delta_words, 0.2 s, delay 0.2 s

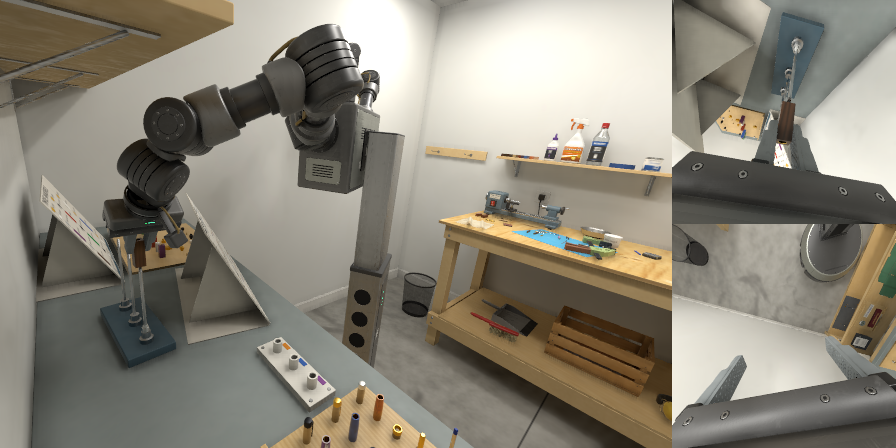R -94 25 1729, 0 100 0, -33 0 -94, 110. L -366 239 557, -45 79 42, -68 0 -73, 18. Base. Camera 1341, 3 28 96, 100 -9 0

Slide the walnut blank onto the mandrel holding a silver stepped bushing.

R right 0 L down 24 tipaway 0 close 6 B500500500
